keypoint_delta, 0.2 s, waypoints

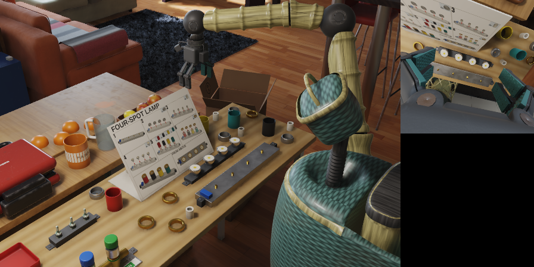R -21 770 1576, 0 100 0, 65 0 76, 112. Base. Camera 1120, 0 54 84, 100 1 0

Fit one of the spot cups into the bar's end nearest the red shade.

R463504466526500529478499473
